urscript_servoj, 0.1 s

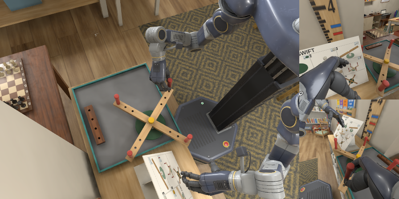R joints 74 25 -63 115 73 -104 -14, 349 -150 143, -35 35 -87, 70 72 0, 10, tips 15 33 124, 24 58 125, 6 58 125, -10 43 56, -22 42 51. L joints 72 30 -49 125 57 -98 22, 419 221 209, 0 -47 -88, -100 0 0, 96, tips 15 12 123, 21 -106 124, 4 -106 125, -13 -107 122, -28 -104 102. Torso joints 592. Base. Camera 634 192 985, -19 -34 -92, -91 40 4
servoj([1.2962, 0.4390, -1.0953, 2.0050, 1.2810, -1.8122, -0.2496]) # right
rq_move(227) # right
set_thumb([0.015, 0.033, 0.124]) # right
set_index([0.024, 0.058, 0.125]) # right
set_middle([0.006, 0.058, 0.125]) # right
set_ring([-0.010, 0.043, 0.056]) # right
set_little([-0.022, 0.042, 0.051]) # right
servoj([1.2647, 0.5257, -0.8480, 2.1873, 1.0017, -1.7105, 0.3836]) # left
rq_move(0) # left
set_thumb([0.015, 0.012, 0.123]) # left
set_index([0.021, -0.106, 0.124]) # left
set_middle([0.004, -0.106, 0.125]) # left
set_ring([-0.013, -0.107, 0.122]) # left
set_little([-0.028, -0.104, 0.102]) # left
set_torso([0.592])
set_base([0.000, 0.000, 0.0000])

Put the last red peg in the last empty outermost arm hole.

servoj([1.3770, 0.3876, -1.1593, 2.0012, 1.2433, -1.8319, -0.3097]) # right
rq_move(255) # right
set_thumb([0.015, 0.049, 0.119]) # right
set_index([0.022, 0.052, 0.122]) # right
set_middle([0.006, 0.047, 0.120]) # right
set_little([-0.021, 0.041, 0.052]) # right
servoj([1.2641, 0.5244, -0.8497, 2.1860, 0.9988, -1.7087, 0.3824]) # left
